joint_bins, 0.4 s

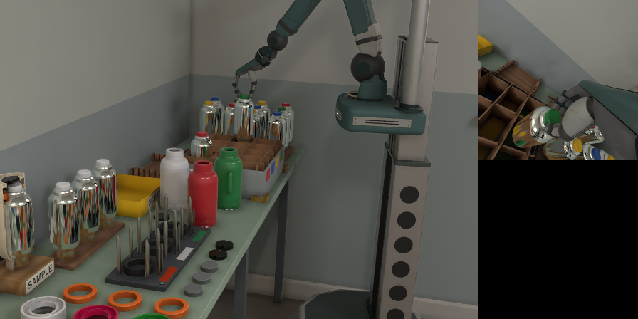R joints 22 10 133 -1 0, 486 -152 286, 1 0 -100, 93 -37 1, 27, tips 15 25 124, 24 66 125, 7 67 125. Torso joints 718. Base. Camera 312 2149 689, 8 -96 -27, -100 -9 4

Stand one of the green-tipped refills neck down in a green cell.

128 151 131 102 128 32 128 128 128 128 128 128 128 128 128 128 128 128 128
